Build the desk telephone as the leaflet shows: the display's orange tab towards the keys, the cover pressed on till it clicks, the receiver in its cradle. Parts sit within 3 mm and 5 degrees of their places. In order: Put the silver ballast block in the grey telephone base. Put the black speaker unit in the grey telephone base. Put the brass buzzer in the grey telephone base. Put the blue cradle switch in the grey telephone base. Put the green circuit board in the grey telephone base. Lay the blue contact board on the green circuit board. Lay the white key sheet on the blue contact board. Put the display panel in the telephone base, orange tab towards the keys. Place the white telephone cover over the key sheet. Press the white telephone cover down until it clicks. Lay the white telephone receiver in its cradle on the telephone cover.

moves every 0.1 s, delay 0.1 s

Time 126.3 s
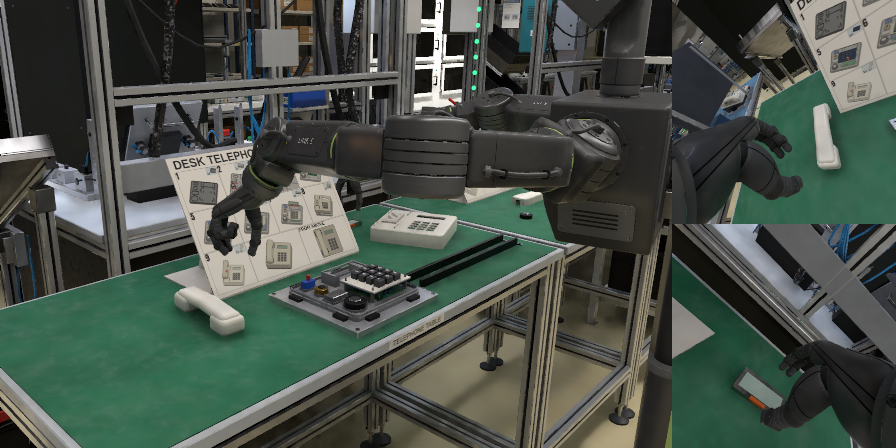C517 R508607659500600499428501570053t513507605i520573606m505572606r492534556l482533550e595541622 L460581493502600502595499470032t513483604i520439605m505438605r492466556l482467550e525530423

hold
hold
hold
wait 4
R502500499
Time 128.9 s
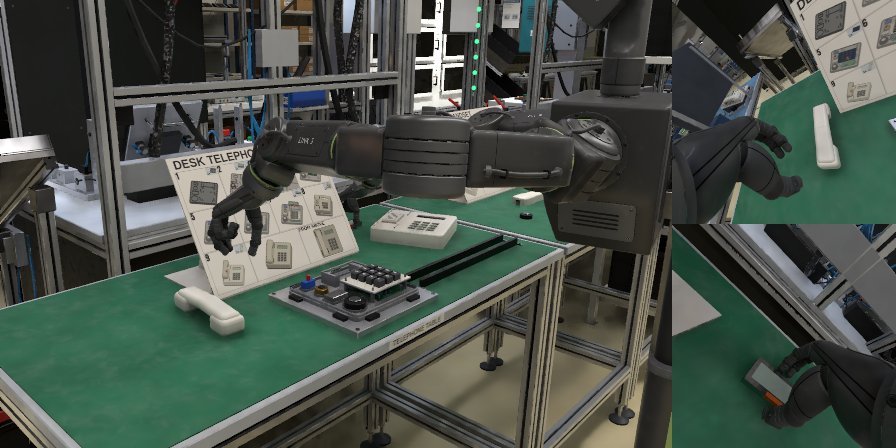C517 R507620660500600500426500568049t513509605i520570606m505570605r492534555l482533550e591552617 L460581493502600502595499470032t513483604i520439605m505438605r492466556l482467550e525530423

hold
hold
hold
Rt500506500i500496500m500495500
hold
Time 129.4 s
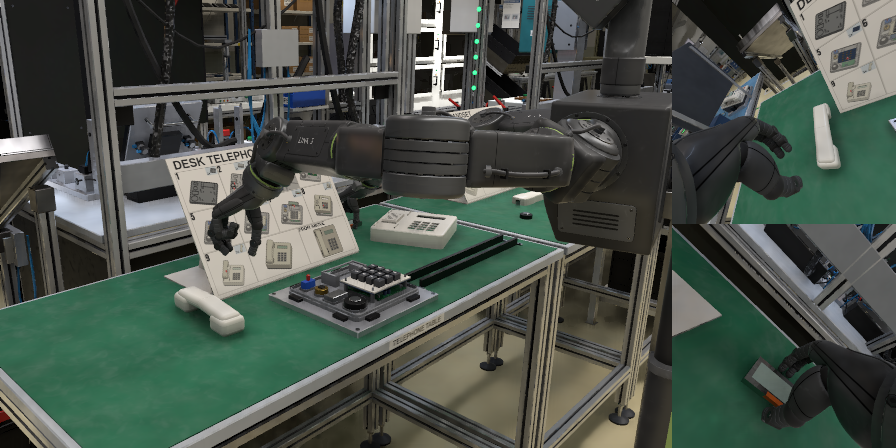C517 R507620660500600500426500568047t513510605i520569606m505570605r491534556l482533550e591552617 L460581493502600502595499470032t513483604i520439605m505438605r492466556l482467550e525530423

Ri500496500m500495500
Rt500504500i500494500m500495500
Rt500504500m500495500
Rt500504500i500494500m500495500
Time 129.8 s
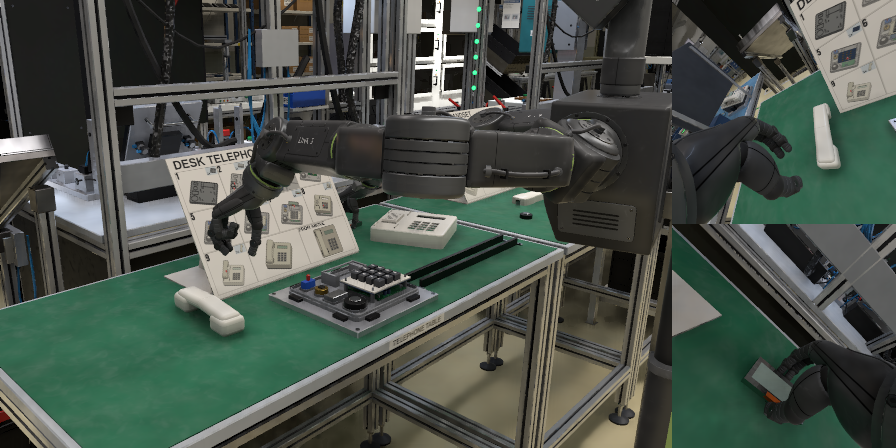C517 R507620660500600500426500568035t513516605i520563606m505563605r491534556l482533550e591552617 L460581493502600502595499470032t513483604i520439605m505438605r492466556l482467550e525530423

Rt500499500i500493500m500495500
Rt500504499i500497499m500498499
Rt501511498i500496499m500497499r500500498l500500499
Rt501518496i499495498m500496498l501500498
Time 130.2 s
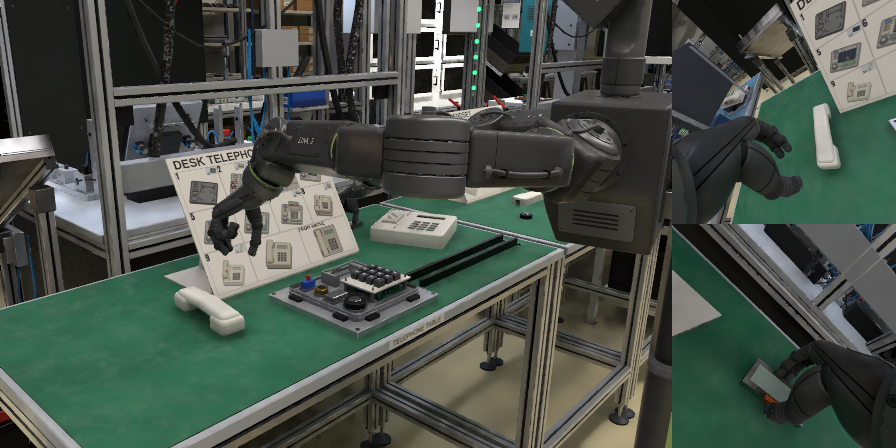C517 R507620660500600500426500568033t513514605i520560606m505561605r491534556l482533550e591552617 L460581493502600502595499470032t513483604i520439605m505438605r492466556l482467550e525530423

R502498499i499493498m500494498r500500497
R502496499t501516497i499491498m500492498l501500498
R502492499r500500498l501500498
R502487499r500500498l500500498
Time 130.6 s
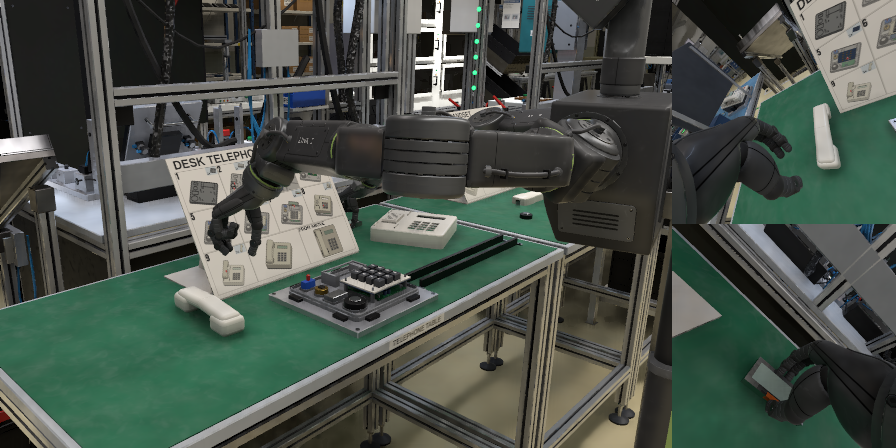C517 R507619660500600500426500568031t513517604i520561605m505561605r492534552l483533547e591551618 L460581493502600502595499470032t513483604i520439605m505438605r492466556l482467550e525530423

R502482499r500500498l500500498
R503478500e504484504
R503478500r500500498l500500498
R502481500
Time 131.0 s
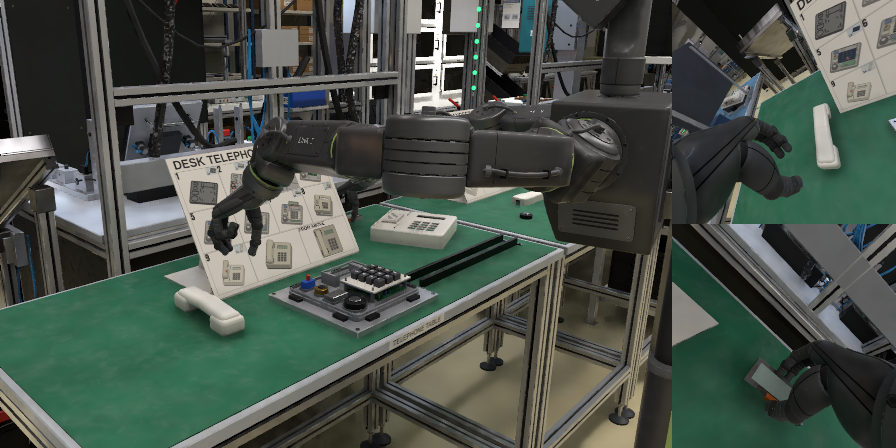C517 R507613660500600500426500568031t513517605i520560605m505561605r492533550l482533545e592546620 L460581493502600502595499470032t513483604i520439605m505438605r492466556l482467550e525529423

R502486499500499500500
Rr500501498l500501499
hold
hold
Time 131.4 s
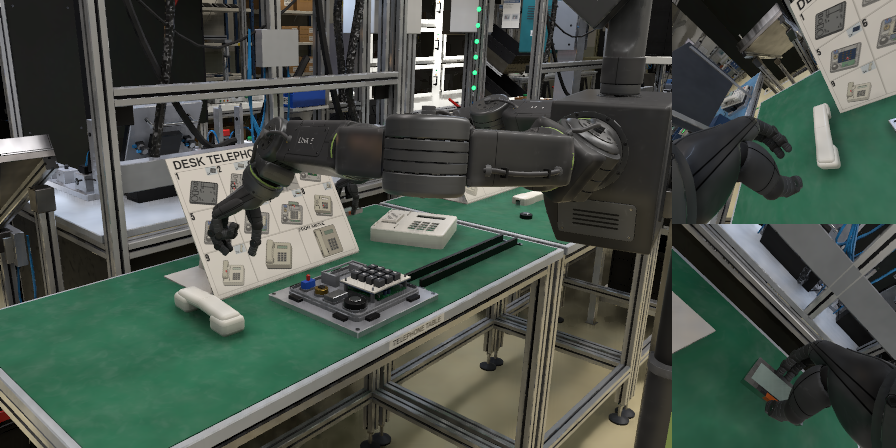C517 R507610660500600500426500567031t513517605i520560605m505561605r492534548l482534544e593544620 L460581493502600502595499470032t513483604i520439605m505438605r492466556l482467550e525529423

hold
R502495500
R502490499
R504482495
R508476490
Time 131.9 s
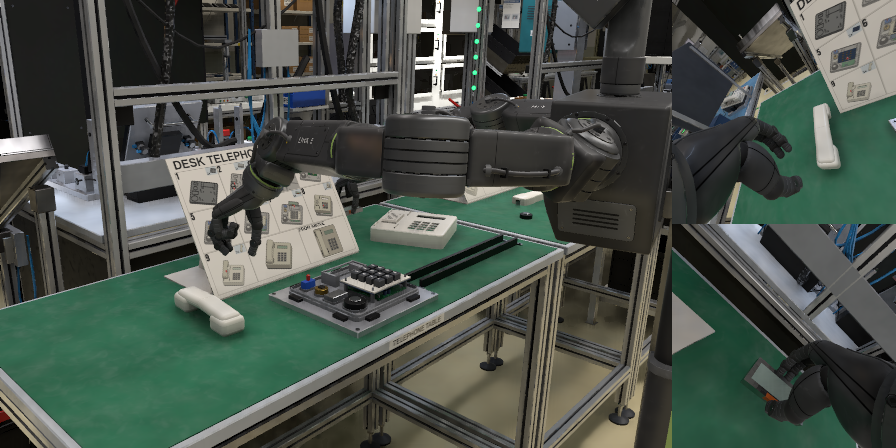C517 R507609660500600500426500567031t513517605i520560605m505561605r492534548l482534544e594542621 L460581493502600501595499470032t513483604i520439605m505438605r492466556l482467550e525529423

R515476478
R523479466500501500500e526466515
R531486452t502516496r500501499l500501499
R538494443
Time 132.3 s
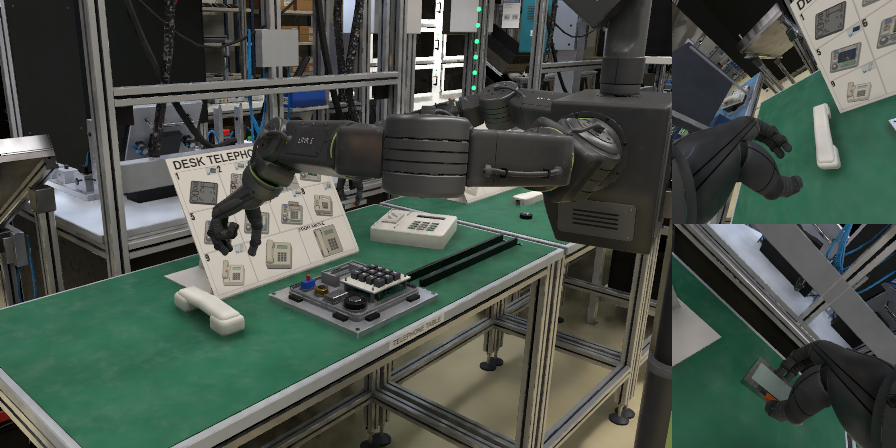C517 R511602653499600501426499567031t513517605i520560605m505561605r492534548l482534544e602532626 L460581494502600502595499470032t513483604i520439605m505438605r492466556l482467550e525529423

R541499437
R543501434499501499500
R543501433e518488506
R542501433e512490503
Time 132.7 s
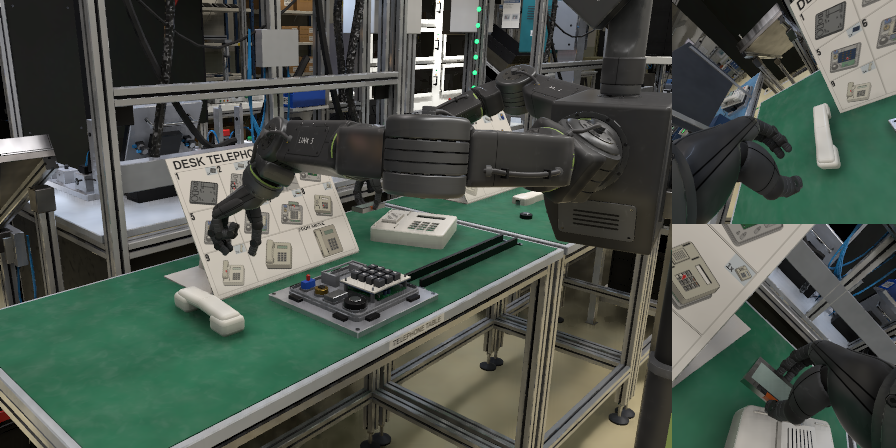C517 R524601633499600501427499568031t513517604i520560605m505561605r492535547l482535543e611527630 L460581493502600502595499470032t513483604i520439605m505438605r492466556l482467550e525529423

R538501433e504493500
R531502433e493496496
R517502434500501499500e478498490
R501502435e463499482
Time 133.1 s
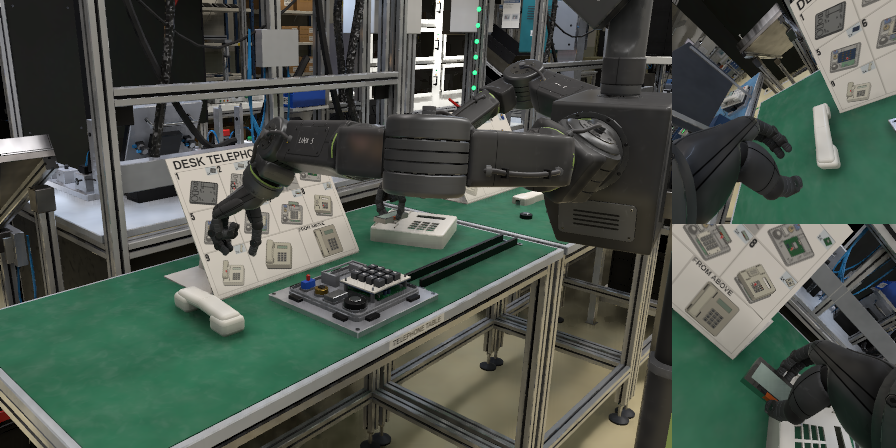C517 R535601611500600501427499568031t513517604i520560605m505561605r492535547l482535543e611524629 L460581493502600501595499470032t513483604i520439605m505438605r492466556l482467550e525529424

R483502435e450501473
R470501435e442500463
R462501435e439496453
R459501436499501500500e441497447
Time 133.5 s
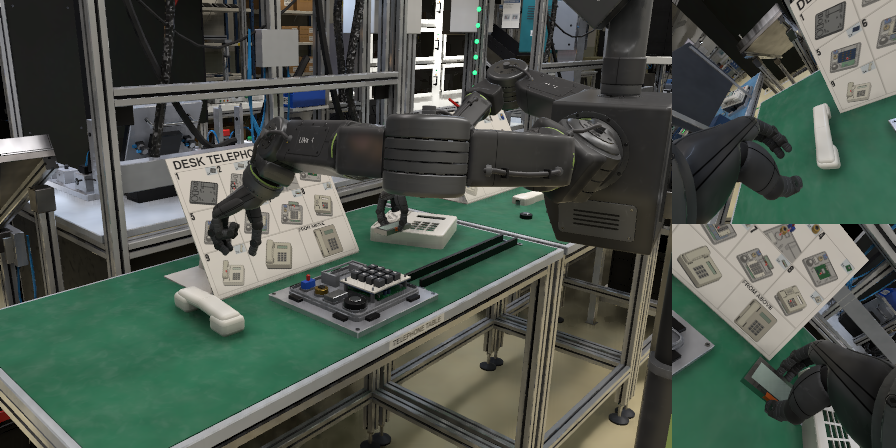C517 R529602591501600501428500569031t513517604i520561605m505561605r492535547l482535543e593524619 L460581494502600501595499470032t513483604i520439605m505438605r492466556l482467550e525529424

R458501437e446503445
R458501437e452511445
R459502439
R462504443500500501500e465528451
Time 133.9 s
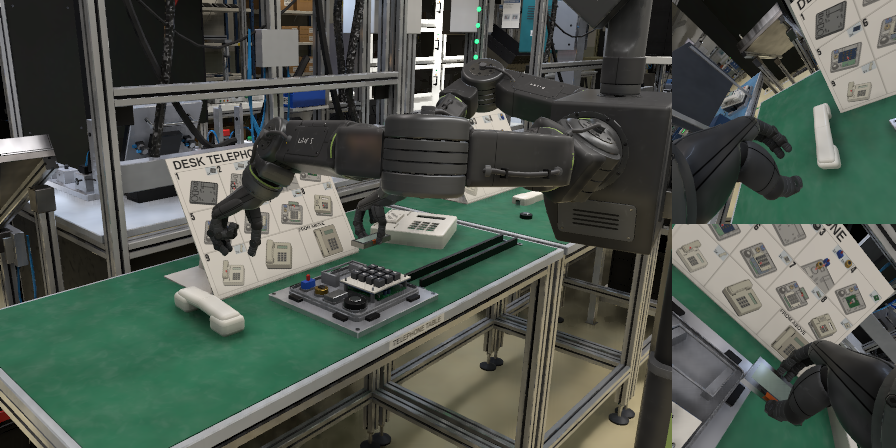C517 R515603570501600501429500570031t513517604i520561605m505561605r492535547l482535543e577526601 L460581493502600502595499470032t513483604i520439605m505438605r492466556l482467550e525529424

R469506454e474535462
R478509465e482537472
R487509480e490531484
R494508490e495523492
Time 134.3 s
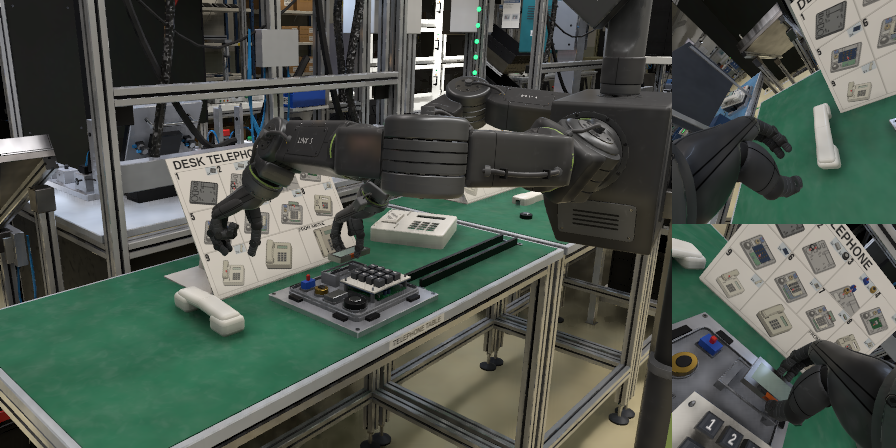C517 R505605555501600501429500570031t513517604i520560605m505561605r492535547l482535543e570536591 L460581493502600502595499470032t513483604i520439605m505438605r492466556l482467550e525529424

hold
hold
hold
hold
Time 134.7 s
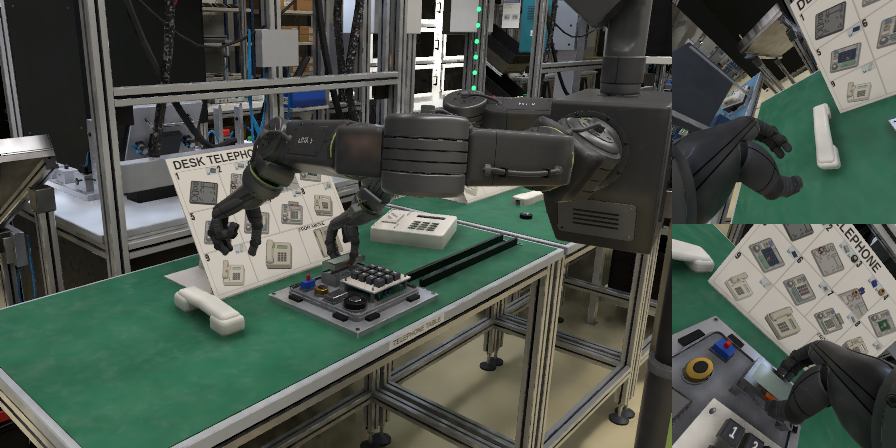C517 R503607554501600501429500570031t513517604i520561605m505561605r492535547l482535543e570539590 L460581493502600501595499470032t513483604i520439605m505438605r492466556l482467550e525529424

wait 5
R502500501
hold
hold
R501500501501500500500
R501501502
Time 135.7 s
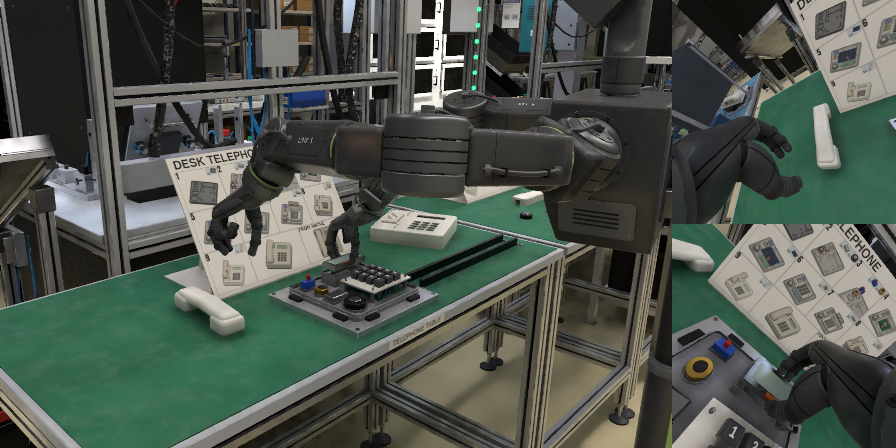C517 R503607554501600501429500570031t513517604i520561605m505561605r492535547l482535543e570539590 L460581493502600502595499470032t513483604i520439605m505438605r492466556l482467550e525529424

R502504502e500508500
R502507501501500500500
R502507501
R502506500
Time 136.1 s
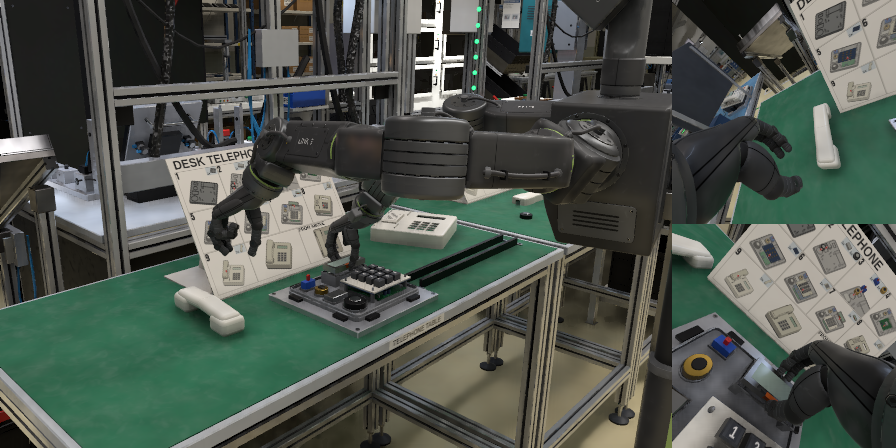C517 R503609554501600502429499570031t513517604i520560605m505561605r492535547l482535543e570541590 L460581493502600502595499470032t513483604i520439605m505438605r492466556l482467550e525530424

hold
hold
hold
R501500501
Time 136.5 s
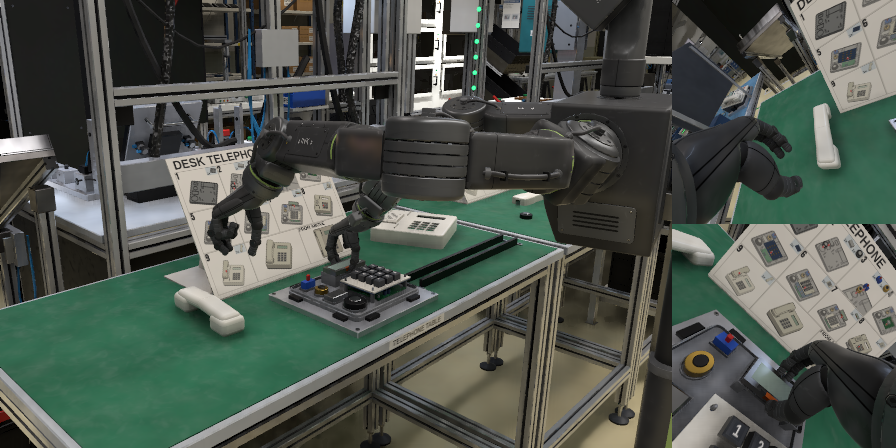C517 R504610554501600502429499570031t513517604i520560605m505561605r492535547l482535543e570542590 L460581493502600502595499470032t513483604i520439605m505438605r492466556l482467550e525530424

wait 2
Rt501512498i499494499m500494498r500501500
R501498500t500504500i500498500m500498500
R501497500t500499500i500501500m500501500r500499500
R502496500t500499500i500501500r500499500
R502495500t500499500i500502500m500502500
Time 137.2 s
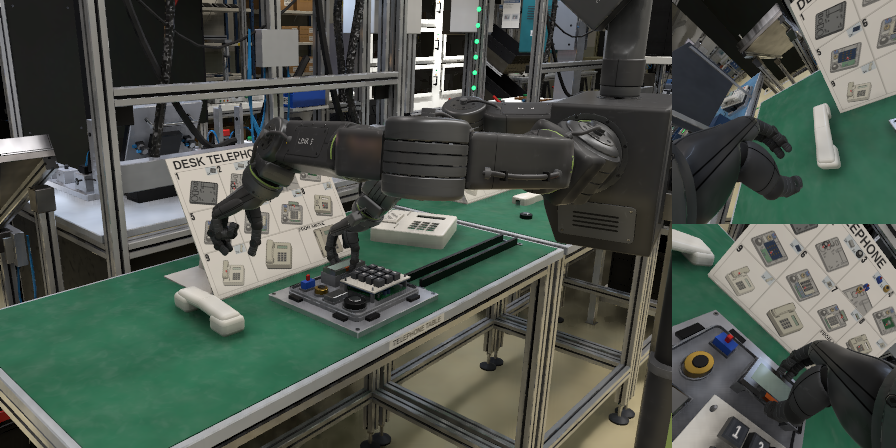C517 R503610554501600502429499570034t513515605i520562606m505562606r492535547l482535543e570542590 L460581493502600502595499470032t513483604i520439605m505438605r492466556l482467550e525530424

R502492500t500498500i500503500m500503500
R501488500t500495500i500506500m500506500r500500501l500500501e500491500
R501485501r500500503e499487498
R501484501i500504500r499501504l501498504e500484499
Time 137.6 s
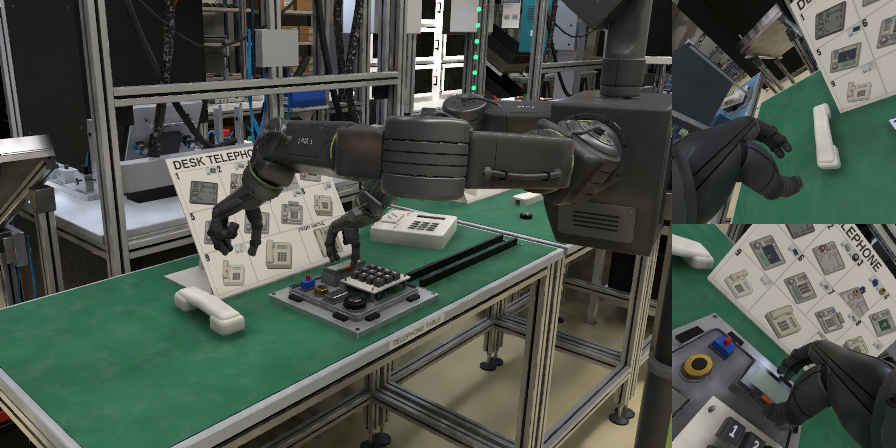C517 R504607554501600502429499570043t513511605i520567606m505567606r492535548l481535543e570539590 L460581493502600502595499470032t513483604i520439605m505438605r492466556l482467550e525529424

R502484500r500499505l500499503e500486499
R502486500r500499503l501499505e500489499
R502490500r500500502l500499503
R501493500r500500502l501499503
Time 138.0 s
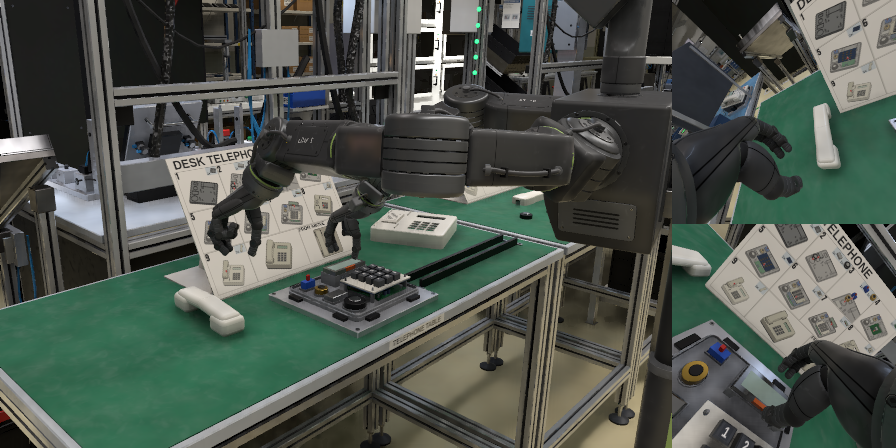C517 R504602554501600502429499570046t513510605i520569606m505568606r492534553l482533548e570535590 L460581493502600502595499470032t513483604i520439605m505438605r492466556l482467550e525529424

hold
Rr500500502
hold
Rr500500501
R502500501
R503500503500499500500
